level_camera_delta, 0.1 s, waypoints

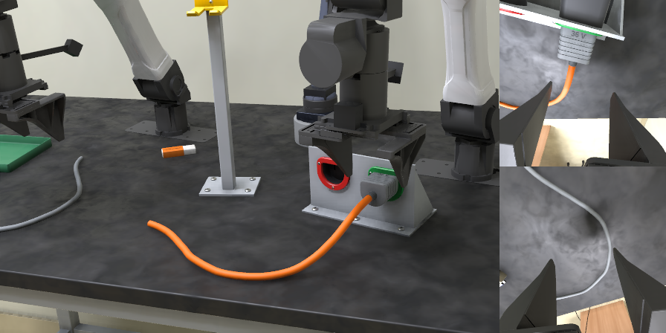R -360 388 1169, 4 100 2, 85 -2 -52, 75. L 137 395 928, -4 100 -4, 83 1 -56, 75. Camera 503, -3 37 93, 100 7 0

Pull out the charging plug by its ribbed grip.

L497501514500502500500
